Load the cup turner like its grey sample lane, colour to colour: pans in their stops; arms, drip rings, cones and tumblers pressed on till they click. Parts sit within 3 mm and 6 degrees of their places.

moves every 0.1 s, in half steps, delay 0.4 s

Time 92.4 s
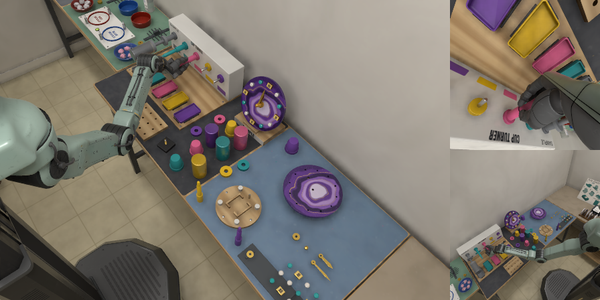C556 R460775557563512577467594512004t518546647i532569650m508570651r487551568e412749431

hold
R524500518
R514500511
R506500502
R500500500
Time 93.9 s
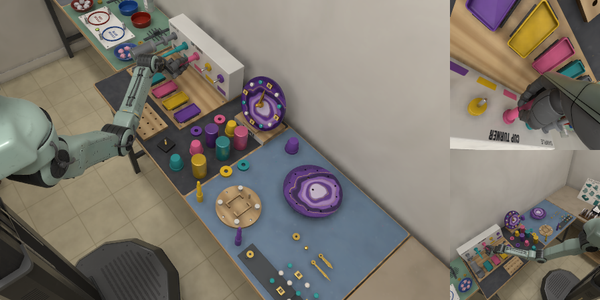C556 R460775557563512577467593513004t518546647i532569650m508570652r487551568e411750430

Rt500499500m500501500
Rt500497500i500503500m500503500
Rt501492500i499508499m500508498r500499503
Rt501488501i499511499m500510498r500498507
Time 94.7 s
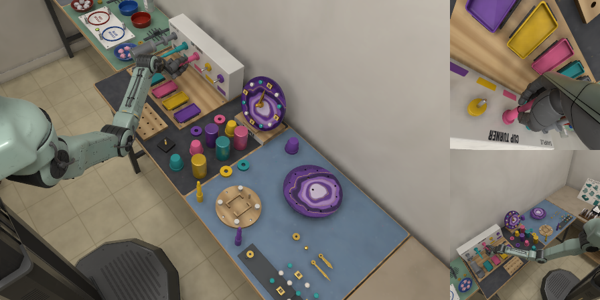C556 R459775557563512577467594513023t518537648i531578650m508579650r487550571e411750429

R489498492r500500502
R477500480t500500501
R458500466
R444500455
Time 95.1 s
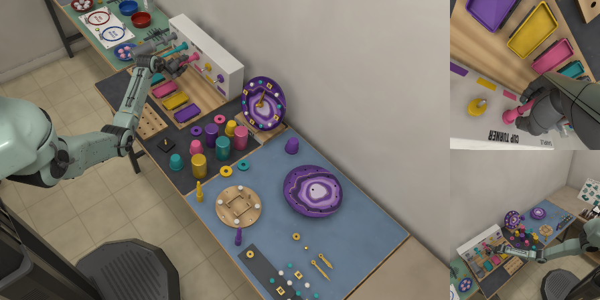C556 R459775557563512577467594513034t519530648i531582650m508583649r487548579e411750429

R446500459
R460500467
R475500476
R486502482
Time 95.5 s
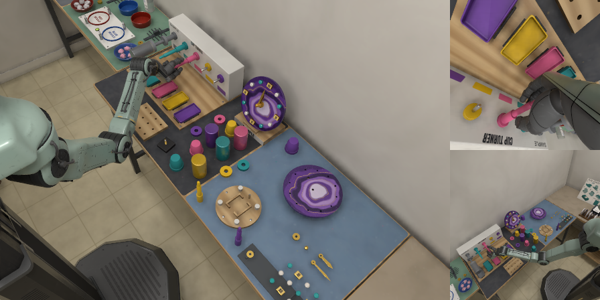C556 R451775550563512577467593512034t519530649i531582650m508583649r487548579e406757423

R491504478
R495504474
R495500474
R493500472
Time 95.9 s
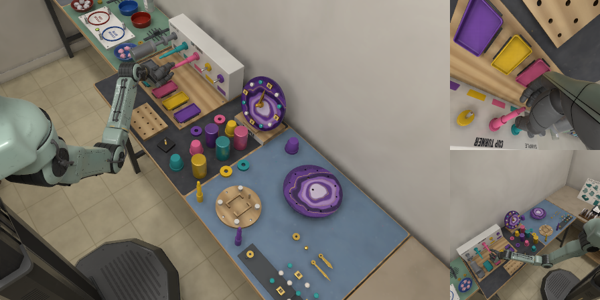C556 R444776544563512577467594512034t519530649i531582650m508583649r487548580e403761417

R492498474
R492498477
R493496480
R494498481
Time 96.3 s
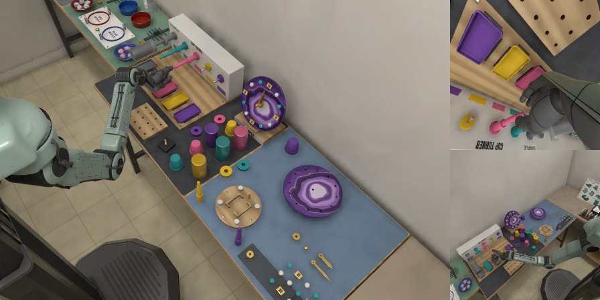C556 R443776538563512577467593512034t519530649i531582650m508583649r487548580e402764412

R496498485
R497500488
hold
hold
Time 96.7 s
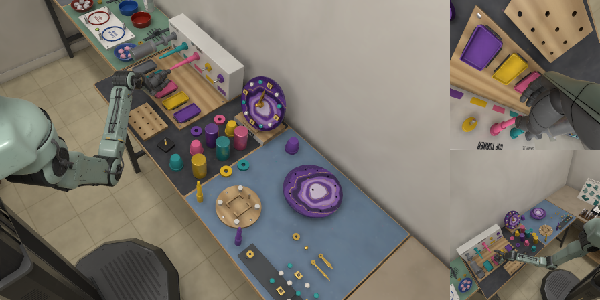C556 R441775533563512577467593512034t519530649i531582650m508583649r487548580e401766409

hold
R500494500
R500482500e500482500
R500466500e500464500
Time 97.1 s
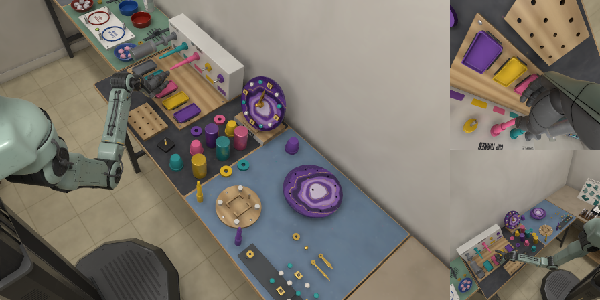C556 R440775531563512577467594512034t519530649i531582650m508583649r487548580e401767407

R500454500e500456500
R500448500e500456503
R500452500e500458503
R500458500e500460500
R500466500e500462497
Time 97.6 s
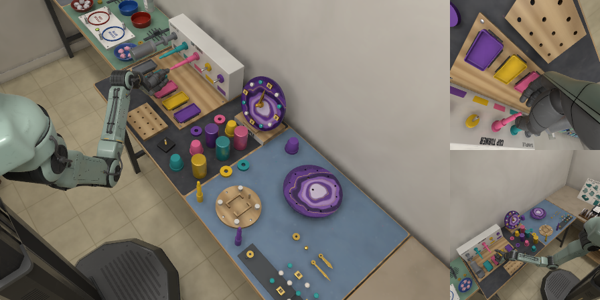C556 R440770531563512577467594513034t519530649i531583650m508583649r487548580e401761407

R500478500e499466494
hold
hold
hold
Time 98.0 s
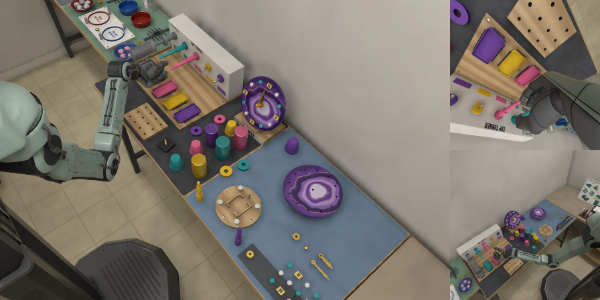C556 R440759532563512577467594513034t519530649i531582650m508583649r487548580e401751407

hold
hold
R505498486502504504500
R510496473506510512500
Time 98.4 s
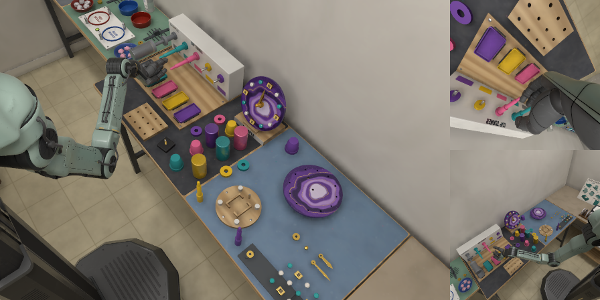C556 R440758531563512577467594512034t519530649i531582650m508583649r487548580e401749407

R515498456509520522500
R522500444513528530500
R528500436516532535500
R530500430517534538500
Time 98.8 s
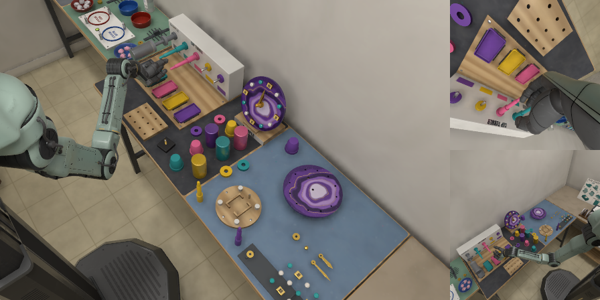C556 R441757529565513575464592516034t519530649i531582650m508583649r487548580e401750405

R534500428517536538500
R535502426515538536500
R536502425514538538500
R536500422514538538500
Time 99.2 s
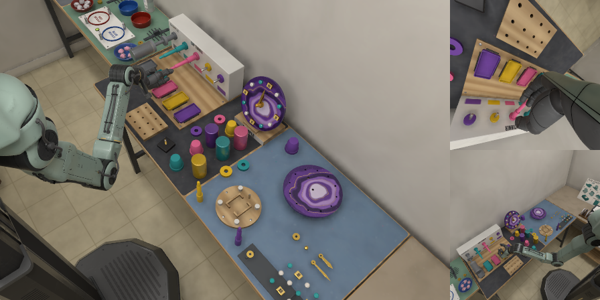C556 R447758514576524560447577536034t519530649i531583650m508583649r487548580e402754396

R537500420514538538500
R537500418514538538500
R539498414512538537500
R539498412512540537500
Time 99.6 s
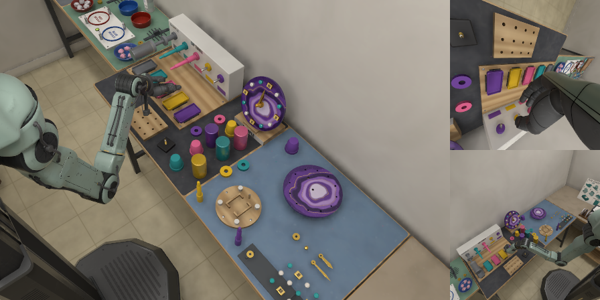C556 R455759496581542541442554560034t519530649i531583650m508583649r487548580e404757386

R537498410512540537500
R537498408511540536500
R538496406511540536500
R537496403511540536500
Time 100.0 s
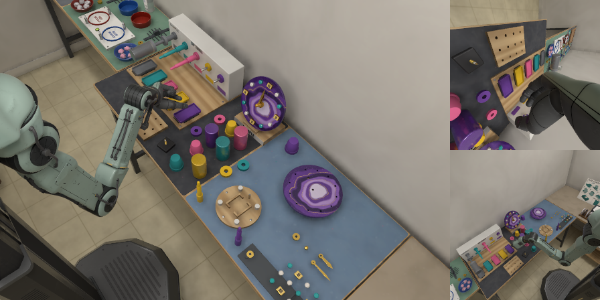C556 R463760476575562524450530581034t519530649i531583650m508583649r487548580e404758377

R534496401511542536500
R534496401511542536500
R531498401512540534500
R529498402510540533500
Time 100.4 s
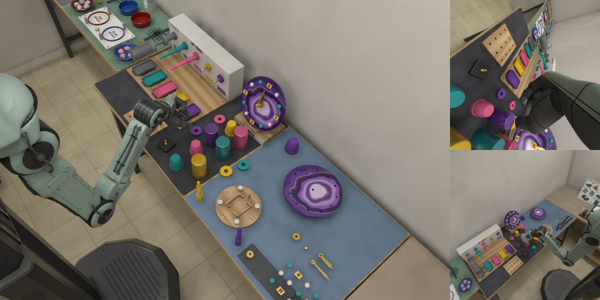C556 R470760457562577512468512594034t519530649i531583650m508583649r487548580e403759371

R525498404509540532500
R523500405510538530500
R523502405512538531500
R522502407512538531500
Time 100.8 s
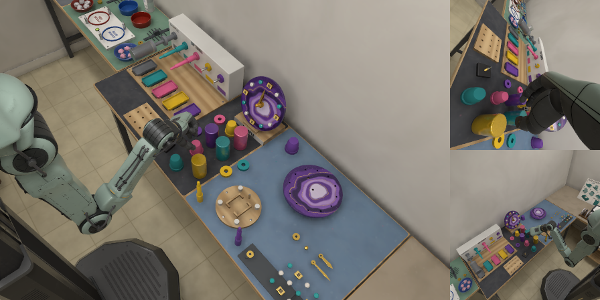C556 R476759432538592504501495600034t519530649i531583650m508583649r487548580e401760365

R518506416511534528500
R515510429510528523500
R510518453505520514500
R506526479500510507500
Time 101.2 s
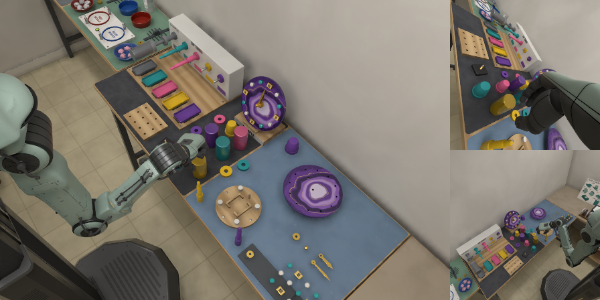C556 R480760411516598506531489594034t519530649i531583650m508583649r487548580e400760363

R502522497
hold
R500502500
hold
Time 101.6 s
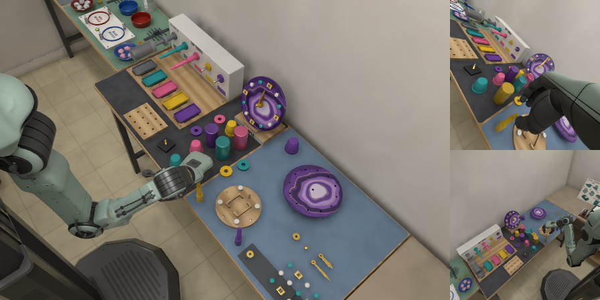C556 R481763401505599511547488588034t519530649i531583650m508583649r487548580e399760362

hold
hold
R500516500
R500536500501500498500
R500558500
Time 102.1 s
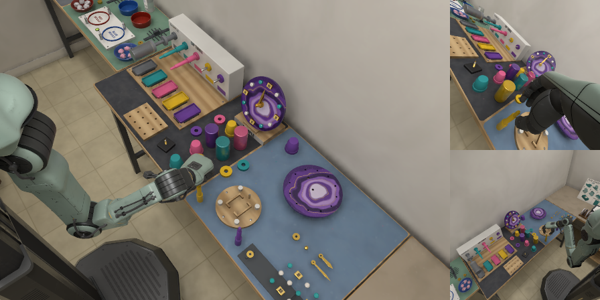C556 R481765401505599510547489588034t519530649i531583650m508583649r487548580e398760362

R498572499
R500578500
R500574500
R500554500
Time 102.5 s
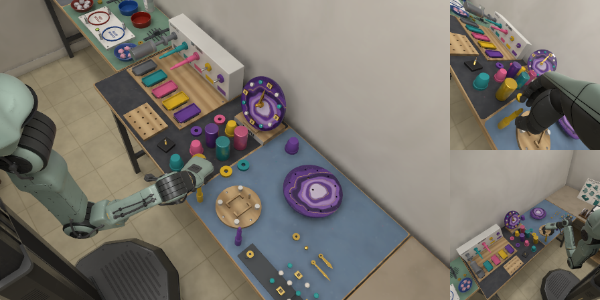C556 R481772401506599510547488588034t519530649i531583650m508583649r487548580e393760362

R500536500
R500518500
hold
hold
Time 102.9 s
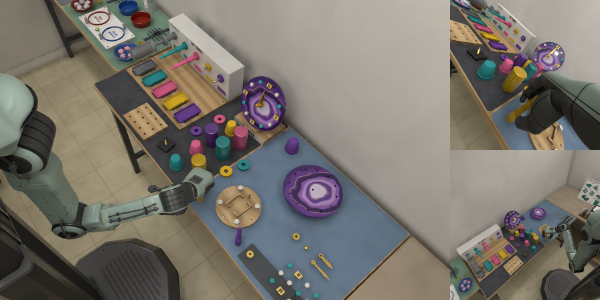C556 R481786401505599510547488588034t519530649i531583650m508583649r487548580e387760361

Rt500503500i500498500m500499501
Rt500506500i500494500m500496501
Rt500506500m500495500
Rt500506500i500494500m500494500
Rt500505500i500494500m500494500
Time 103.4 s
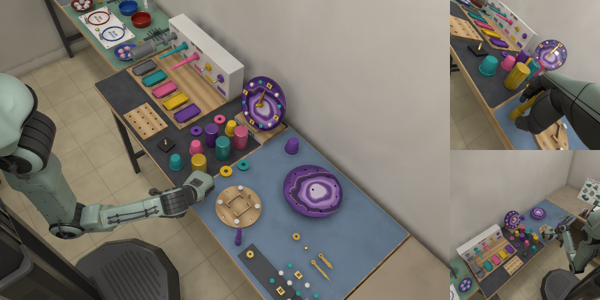C556 R481790401506599510547488588033t519530649i531582650m508583650r487548580e386759361

Rt500505500i500494500m500494500
Rt500505500i500494500m500494500
Rt500505500i500494500m500494500
Rt500505500i500494500m500494500
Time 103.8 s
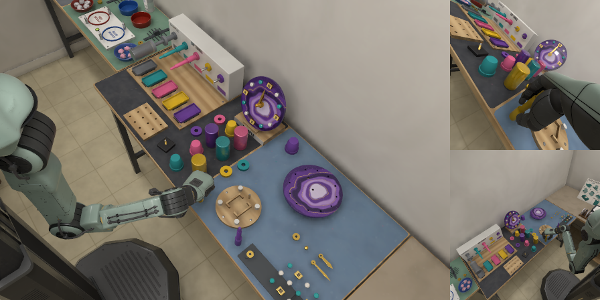C556 R481790401506599510547488588018t520538649i531574650m508576650r487548580e386759361

Rt500505499i499497499m500497499
Rt501513495i499494497m500494496r500500498
Rt502522491i498491495m499490494r500500496
R500498500t503524491i498489496m499488494
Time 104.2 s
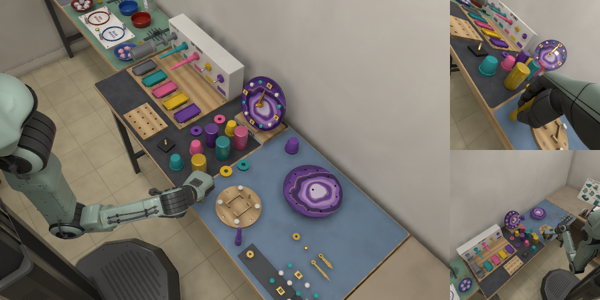C556 R481790401506599510547488588009t520541650i531568651m508570651r487548580e386759361

R500484500m499487494r500500496
R503466502t503521492m499486493r500500497
R512450517496492492500i497489496r500500497
R522436537492484484500r500501497
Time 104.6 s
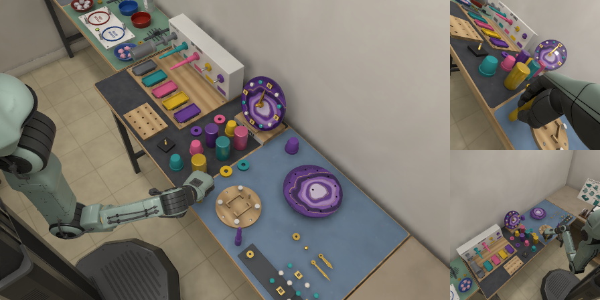C556 R481790401506599510547488588006t519545648i531568650m508571651r487549576e386759361

R526428559488476476500
R527428578486470469500t503520493r500501497
R523434592485466466500
R516444602489464464500r500501497
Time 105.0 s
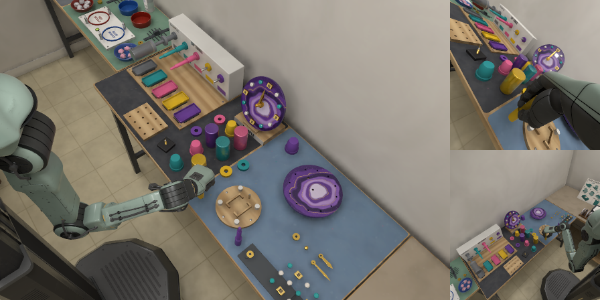C556 R484779404512599508541488591005t519545648i531567650m507571651r487549572e391760361

R508456606490462463500
R500468610492462461500
R493482612494462461500r500501499
R488492613494460461500
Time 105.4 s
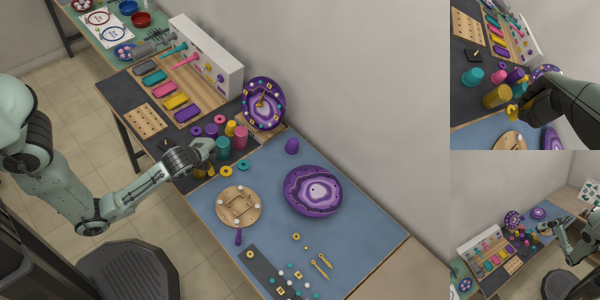C556 R490765424535594502514492599005t519545648i531567650m507571651r487550569e404759365

R483502612494460461500
R479510612496462462500
R473518610497462460500
R467524608497462460500
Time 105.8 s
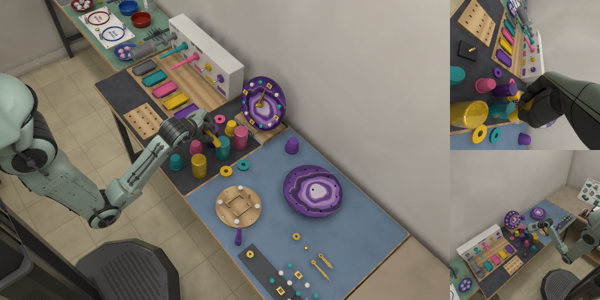C556 R490759449559580510484500599005t519545648i531567650m507571651r487551567e409759372

R462530604497462460500
R459534602499462462500
R453538600500464463500
R450542597500466463500
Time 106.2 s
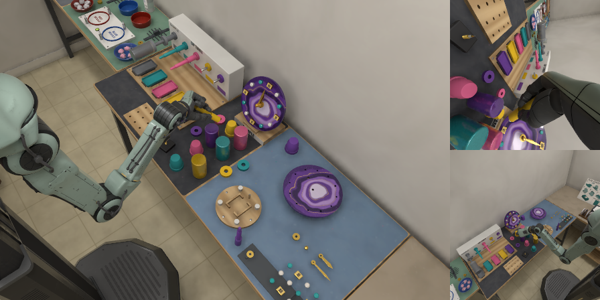C556 R485761475575560526459513590005t519545648i531567650m507571651r487551567e408758376

R448542593500466463500t503519493m500485492
R446540592503468462500
R449540592505470464500
R453536590505472466500
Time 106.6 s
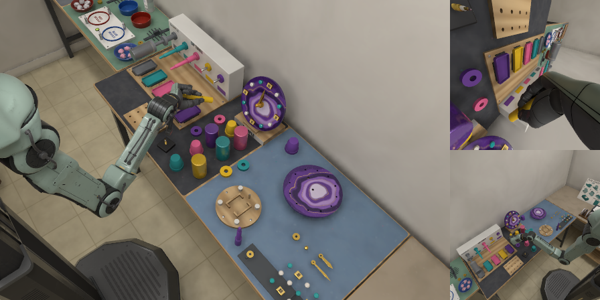C556 R477767495580541544444527578005t519545648i531567650m507571651r487551567e407758379

R469526579505478474500
R489516564504486481500
R509508544503492490500
R521504526
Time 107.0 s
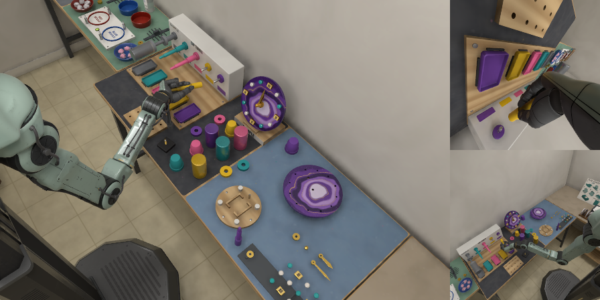C556 R464774520576514564438545564005t519545648i531567650m507571651r487551567e406756387

R517502510
hold
hold
hold
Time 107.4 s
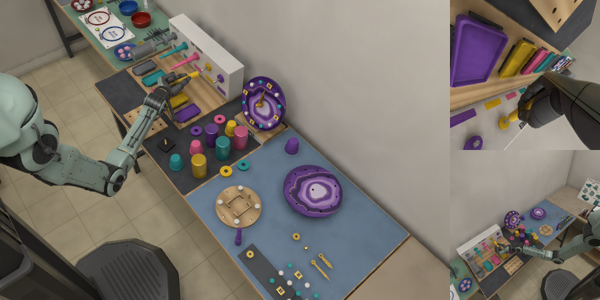C556 R464776532572505569438550561005t519545648i531567650m507571651r487551567e409753396

hold
hold
hold
R503502500501492498500
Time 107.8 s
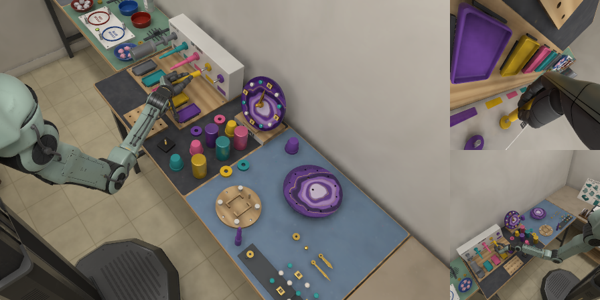C556 R465776532572506569438550560005t519545648i531567650m507571651r487551567e409753396

R506504502504486495500
R514504508504488495500m500484491
R522500514501492498500
R529500522
R532498527
R545494534t503520493m499487494
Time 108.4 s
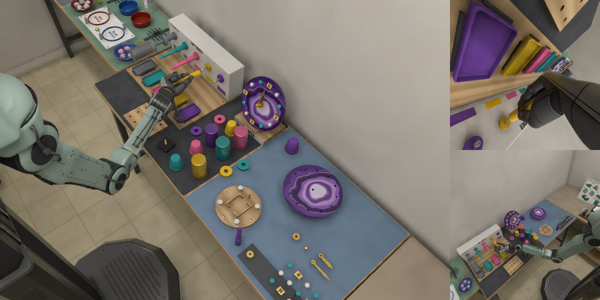C556 R466777532567503574435550557005t519545648i531567650m507571651r487551567e411753396

R555496544
R562494551
R508512509499500502500 B500500500
R502518507
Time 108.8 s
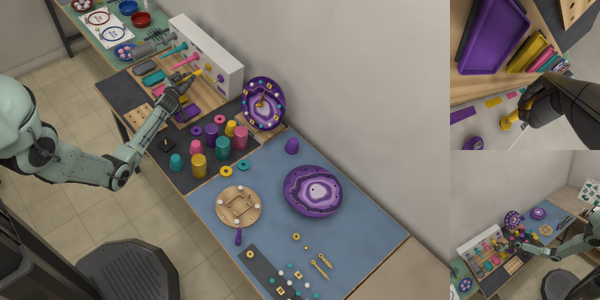C556 R468777534565503576433550555005t518546647i531568650m509572651r487551567e414751400

hold
R492510497
hold
hold
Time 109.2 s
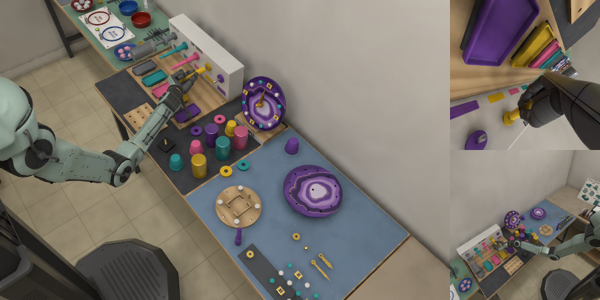C556 R471778536565503576433550555002t516546648i530562648m508572651r487551567e414750400

R486510492
R478510486
R480508487
R492504494
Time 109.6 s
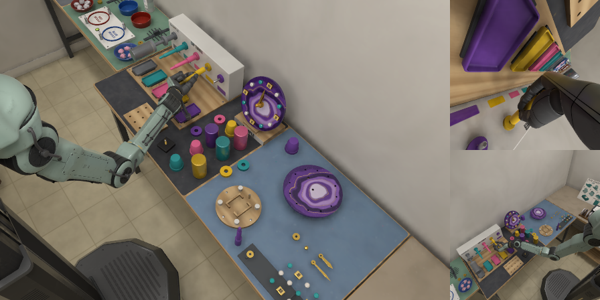C556 R471778536565503576433550555002t517545648i529561648m508572651r487551567e414750401

Rt503520492
Rt502515494i499497498m499488494
Rt502513496i500498499m499489495
Rt502512496
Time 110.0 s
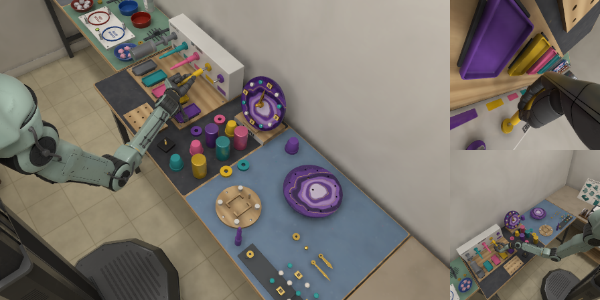C556 R467779534565504576433550555002t518546648i529562648m508573652r487551567e412752398

Rt501512496i499497499
hold
hold
R498496499499500502500t501513495i499496498
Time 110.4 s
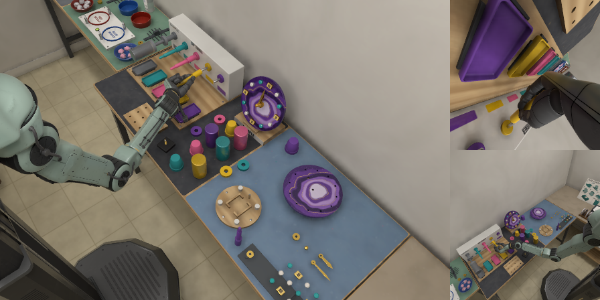C556 R467780534565505576433550554002t518546648i530562648m508573651r487551567e413752398

R500492497496502505500
R500492497492502507500
R498492499492502507500
R513494510496502505500
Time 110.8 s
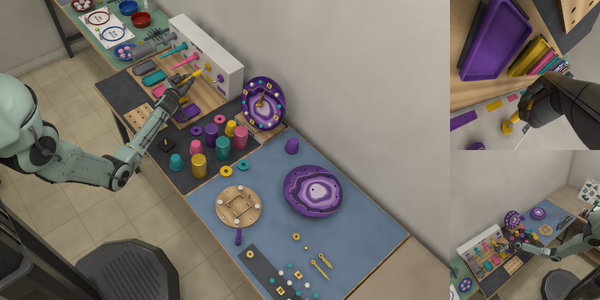C556 R467780534565505576432550554002t517546648i530563648m507573651r487551567e413752398

R529498522
R538496529t500513496i499495499m500487495
R546492535t504516494m500486494
R554492541t504517494i499493498m500484494
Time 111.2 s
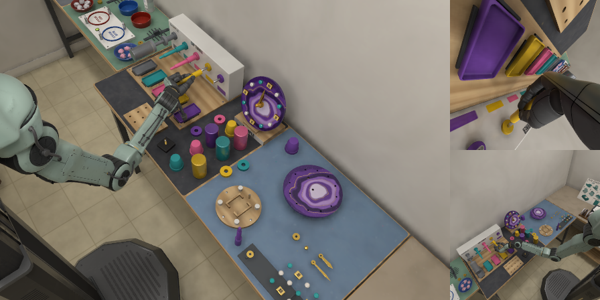C556 R467778533565511575431549553002t517546647i530562648m507573651r487551567e413751400

R561494548m500484494
R563494549
R510514510499500502500 B500500500
hold
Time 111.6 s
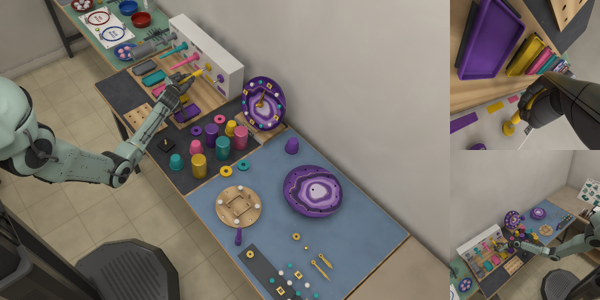C556 R468779534565512575430549552000t518550646i530563649m507574650r487551567e415750402

Ri498495498
hold
R491494496t502517493
R491496498
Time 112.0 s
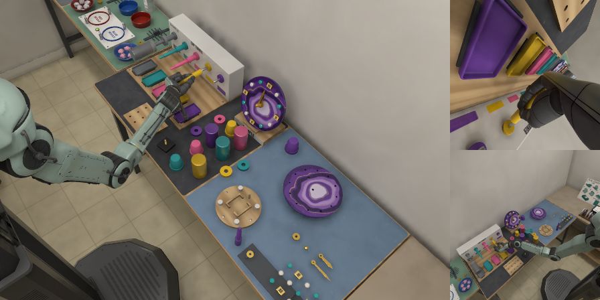C556 R468781534564511576430549552000t520549647i530562648m508575651r487551567e414750401

R491502498
R487504490
R482500481
R480498477
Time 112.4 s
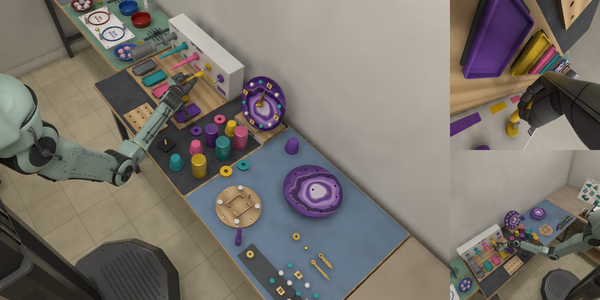C556 R469780535564512576430549552000t520549647i530562648m508574651r487551567e415750402

R482498481
R487502488
R494500495
R497500498t501517493i499496498
